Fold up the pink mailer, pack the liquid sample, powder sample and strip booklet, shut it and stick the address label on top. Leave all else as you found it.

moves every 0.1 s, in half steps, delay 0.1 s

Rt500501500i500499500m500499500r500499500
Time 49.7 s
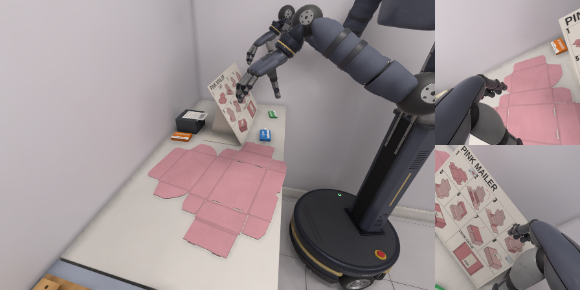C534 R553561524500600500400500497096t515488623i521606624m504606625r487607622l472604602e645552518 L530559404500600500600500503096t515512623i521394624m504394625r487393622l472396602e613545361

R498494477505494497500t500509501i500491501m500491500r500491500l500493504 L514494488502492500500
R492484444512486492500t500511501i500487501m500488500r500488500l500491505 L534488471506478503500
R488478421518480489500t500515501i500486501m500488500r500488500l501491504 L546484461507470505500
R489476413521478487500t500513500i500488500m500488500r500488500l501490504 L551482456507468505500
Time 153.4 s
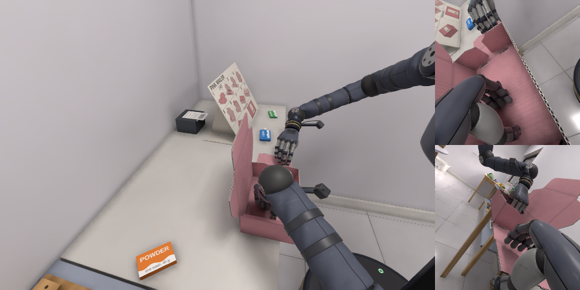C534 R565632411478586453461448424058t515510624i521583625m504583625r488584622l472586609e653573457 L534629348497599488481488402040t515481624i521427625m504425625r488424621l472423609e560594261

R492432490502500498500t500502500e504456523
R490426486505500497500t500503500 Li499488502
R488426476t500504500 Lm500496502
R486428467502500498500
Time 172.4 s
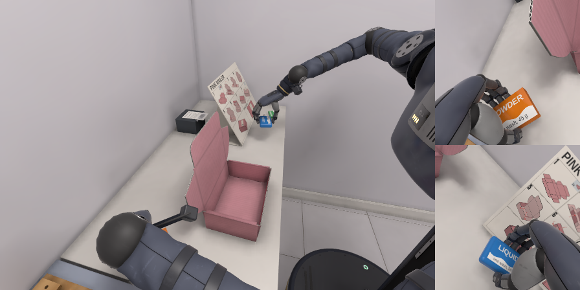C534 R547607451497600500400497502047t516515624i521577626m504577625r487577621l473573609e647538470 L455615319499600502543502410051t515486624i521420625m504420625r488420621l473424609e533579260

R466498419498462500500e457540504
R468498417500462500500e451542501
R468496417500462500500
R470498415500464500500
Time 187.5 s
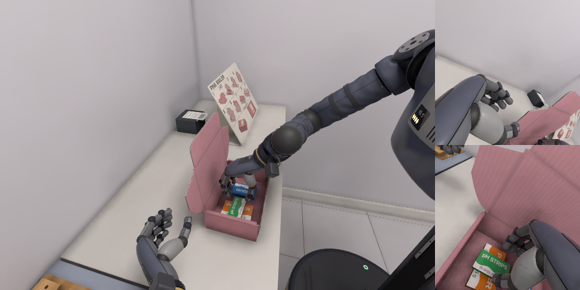C534 R510610357492599490406496534050t515511625i521576626m504576626r488576622l473572610e579589420 L474592319534514593594500465031t515476624i521430625m504430625r487430622l473428609e557597249

R529470576470500509500t500501500l500509499
R530488581468498510500l500505499
R530494581465498512500
R531494579465500512500e611488583
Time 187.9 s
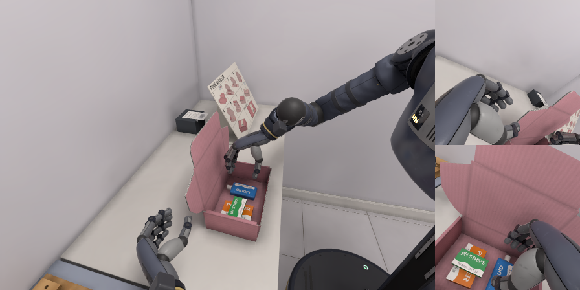C534 R516604373486594468406497534058t515510625i521583626m504583626r488583622l473585609e598591438 L474592320534514593594500465031t515476624i521430625m504430625r487430622l473428609e557597249

R531496577466500510500i500499500
R531496577466498510500
R531496579465498512500
R529496578465500512500
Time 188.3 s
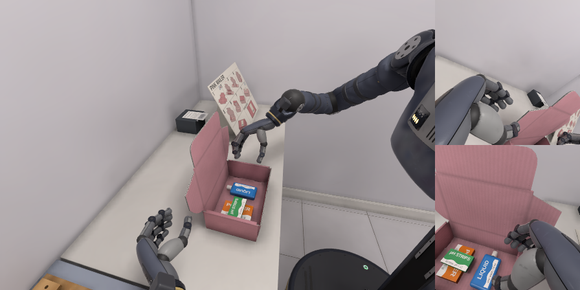C534 R522602388479581445406499534058t515511625i521583626m504583626r488583622l473585609e622584454 L474592320534514593594500465031t515476624i521430625m504430625r487430622l473428609e557597249

R527496576465500512500
R524496571468498510500
R515494562470498511500
R505494550472500509500
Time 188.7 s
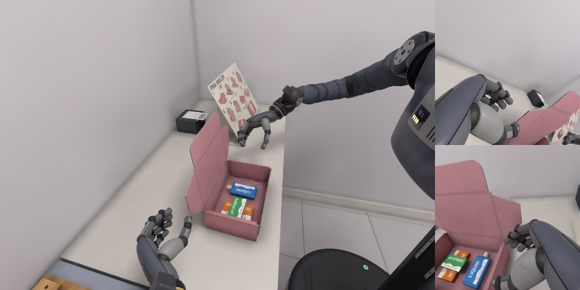C534 R528601404474563427406499533058t515511625i521583626m504583626r488583622l473585609e638569463 L474592320534514593594500465031t515476624i521430625m504430625r487430622l473428609e557597249

R498494544474500508500e516470511
R486492542474500508500e509506496
R477490539472500509500e504542480
R462484530468500510500e488570465
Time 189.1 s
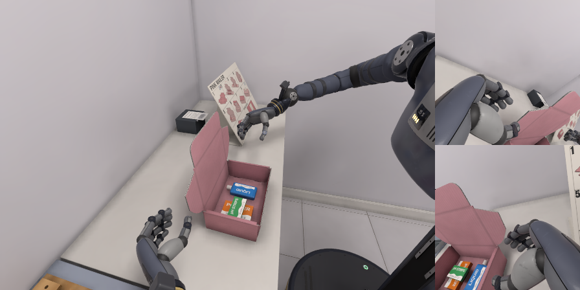C534 R526598413470546416406500533058t515511625i521583626m504583626r488583622l473585609e640570462 L474592319534514593594500465031t515476624i521430625m504430625r487430622l473428609e557597249

R449480525465498512500e467582456
R435480521465498512500
R432480518467500512500
R454486510478500508500
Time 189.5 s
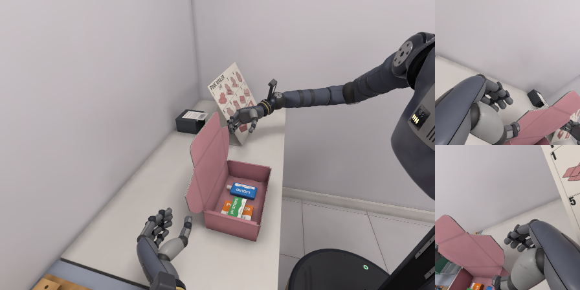C534 R514593418468521407405500532058t515511625i521583626m504583626r488583622l473585609e630586452 L474592320534514593594500465031t515476624i521430625m504430625r487430622l473428609e557597249

R481494503491500503500
hold
hold
hold
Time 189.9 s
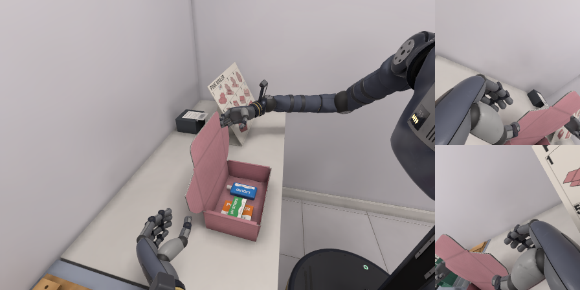C534 R510592419468514406405500532058t515511625i521583626m504583626r488583622l473585609e628588451 L474592319534514593594500465031t515476624i521430625m504430625r487430622l473428609e557597249

Le497488485
Le492474464
Le488464453
Le488462455
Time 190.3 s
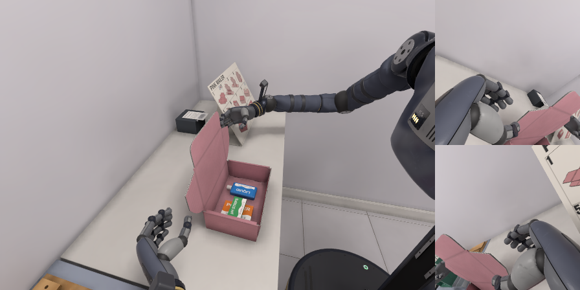C534 R510592419468514406405500532058t515511625i521583626m504583626r488583622l473585609e628588451 L474592320534514593594500465031t515476624i521430625m504430625r487430622l473428609e556592242

L500500500e487460459
Le486460465
Le485460469
Rt500503500i500498500m500496500r500497500l500496500 L502500502t500497500i500503500m500503500r500504500l500503500e487462473
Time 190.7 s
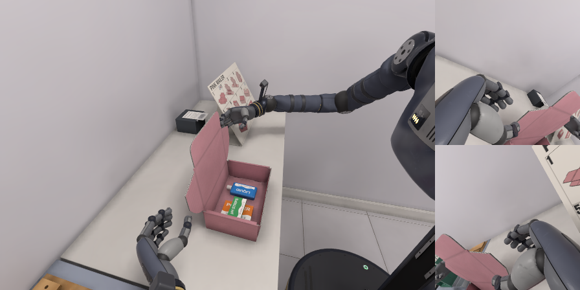C534 R510592419468514406405500533058t515511625i521583626m504583626r488583622l473585609e628588451 L474592320534514593594500465031t515476624i521430625m504430625r487430622l473428609e553583234

R490500490t500505500i500496500m500495500r500495500l500494500 L505500519500498500500t500496500i500505500m500504500r500505500l500505500e494484489
R477500480m500494500r500495500l500494500 L509500540500496500500t500496500m500504500r500505500l500505500e499506506
R475500467t500504500i500495500m500494500r500495500l500494500 L515502551t500497500i500505500m500504500r500505500l500505500
R481500460t500504500i500494500m500494500r500495500l500494500 L515500550500498500500t500497500i500505500m500504500r500505500l500505500
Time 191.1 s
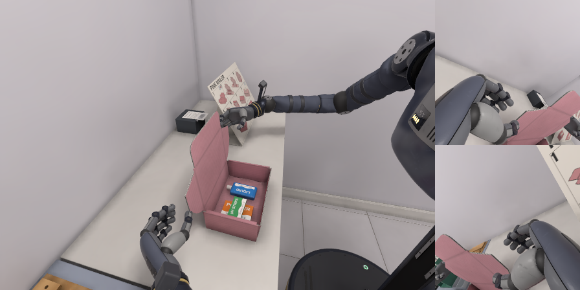C534 R507592416468514406405500532049t515515625i521579626m504578626r488578622l473579609e624589450 L475592325533514593594500467023t515473624i521435625m504434625r487435622l473433609e552582234

R489498461t500504500i500494500m500494500r500495500l500494500 L515498539t500497500i500505500m500504500r500505500l500505500
R491500470t500504500i500493500m500494500r500494500l500495500 L511498528500498500500t500497500i500505500m500504500r500505500l500505500
R495500481500506500500t500505500i500493500m500494500r500494500l500495500 L507500518498492500500t500497500i500505500m500504500r500505500l500505500
R500500490500516500500t500505500i500493500m500494500r500494500l500495500 L504500509498486500500t500496500i500505500m500504500r500505500l500505500
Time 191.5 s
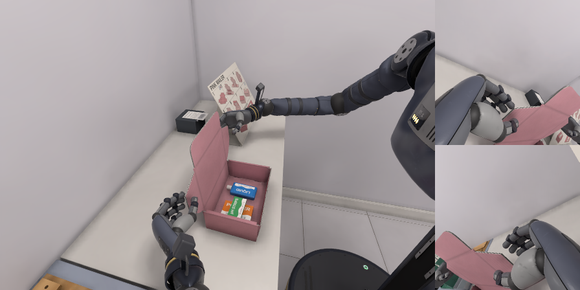C534 R504592409467514406406500533036t515519625i521571626m504570626r488571622l473572609e622589449 L478592333531514594595500469014t515469624i521441625m504439625r487441622l473439609e552583235

R505500495500522500500t500505500i500493500m500494500r500494500l500495500 L506500501500480500500t500496500i500505500m500504500r500505500l500505500
R507500495500524500500t500506500i500493500m500494500r500494500l500495500e518464534 L509500497500474500500t499496500i500506500m500504500r500506500l500505500
R503498492500524500500t500506499i500493499m500494499r500494500l500496500 L509500497500474500500t499496500m500504500r500504500l500504500
R505496493500520500500t500506499i500493499m500494499r500494500l500495500 L506500499500478500500t500496500m500505500
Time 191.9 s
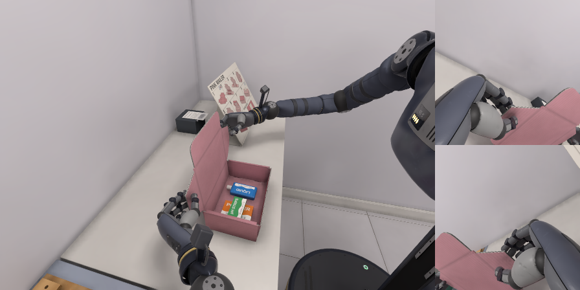C534 R504592408453514413412500548022t515526625i521562626m504563626r488564622l473566609e626581456 L479592334515514598599500484004t515465624i521447626m504444625r487448622l473445609e556582230

R507496495500518502500t500505500i500494500m500494500r500494500l500496500 L506500499500480500500m500505500
R510498502500526502500i500495500m500495500r500494499l500496500 L510498500500476500500t501495498i499505498m500500499r500504500l500504500
R514502499500534500500t500504500i500495500m500495500r500494499l500496500 L514498501502470500500t501485495i499510496m500501498r501503499
R518504493500536498500t500505500i500495500m500494500r500494500l500496500 L518496499502466500500t502477490i499514494m500503497r501505498e483458483
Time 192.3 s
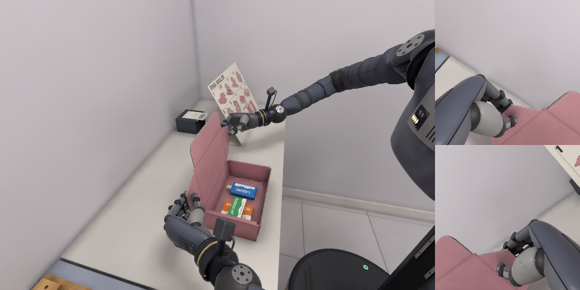C534 R505591407438513423422499563009t516532625i521555626m504556625r488556622l473561609e621566465 L480592334498514599600500502001t515464624i521449626m504448625r487449623l472449610e554574225

R518504489500536498500t499505500i500499500l500496500 L521498498500464500500t503475489i499514494m500504498r501506497
R517500483500536498500t499505500l500495500 L522498500500462500500i498515494r501505497l500501500
R518500479500538500500t500505498i500494498m500498499r500495500l500492500 L526498503500462500500r501506497
R517498475500538500500t502514495i499488496m501496497r500497498l500493500e470540474 L527498507500462500500
